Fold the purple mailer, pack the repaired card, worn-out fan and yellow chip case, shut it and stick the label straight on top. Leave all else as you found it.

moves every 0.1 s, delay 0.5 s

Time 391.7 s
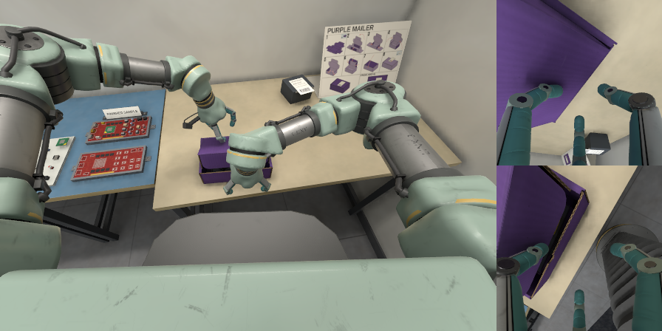C558 R501633317498597523508523403104t500440647i552530646m448530646e568567323 L479627366521597514411513544061t500540647i532482646m466480647e416541318 E498557

R501498500 L500506498i513496503
Li514496503
Li515495503
R501495499 Li516495503
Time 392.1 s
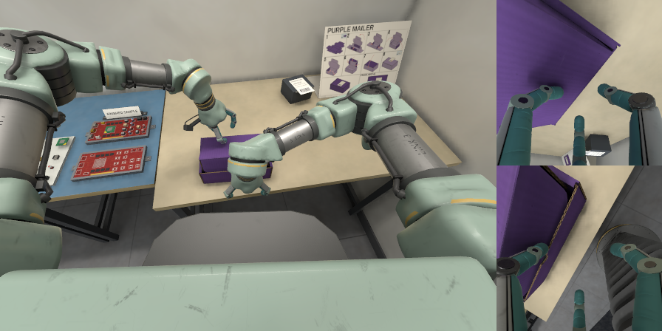C558 R501636315498597524508524403105t500440647i552530646m448530646e567567324 L480629366521597514411513544060t500540647i529481645m466480647e417542318 E498557

R501482492497500500500 Li516495503
R501466488493500499500 Li517495503
R499455498488499499500t500498499
R495455513484499498500t500503500 Li516496502
R492473529484499499500t500504500 Li516496501
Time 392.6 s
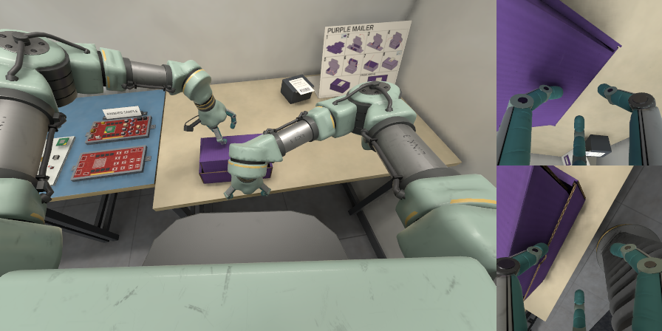C558 R501636315498597524508524403105t500440647i552530646m448530646e567567324 L480630366522597514411513544061t500540647i530481645m466480647e417543318 E498557

R490494534486499499500 L500501496
R492513524491500500500t500502500 L500498497
R496521509495500500500 L499491497
R499524497 L493479496
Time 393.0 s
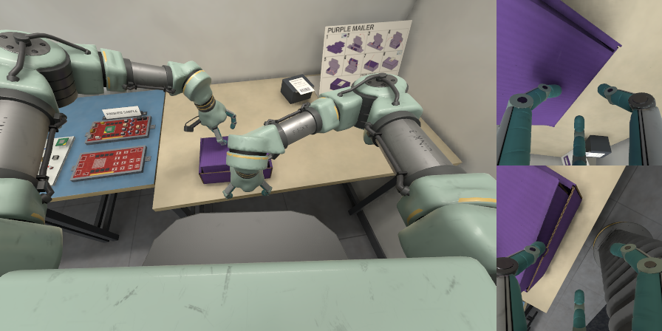C558 R501628312498598518508518402107t500435646i552530646m448530646e567562324 L480630366521597514411513544063t500540647i533480647m466480647e417543318 E498557

R501525493 L485466494i508498500
R501524493 L476456491i495502499
R501522495 L472456487i489503499
R500515497t500502501 L478468488i488503499
